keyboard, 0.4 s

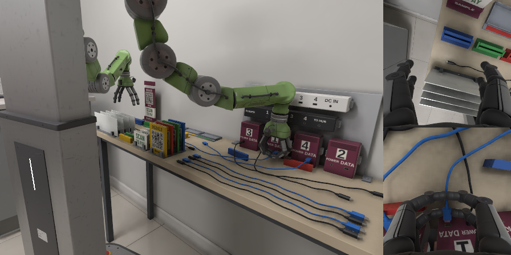R 331 345 865, -1 100 7, -72 -6 69, 0, tips 19 -6 129, 18 4 129, -18 13 130, -18 -15 130. L -388 224 1393, 0 100 2, 89 1 -46, 126, tips 18 74 147, 18 -74 147, -18 -74 147, -18 74 147. Base. Camera 367, 1 26 97, 100 -2 0

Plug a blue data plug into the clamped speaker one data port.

R> d3 r3 w5
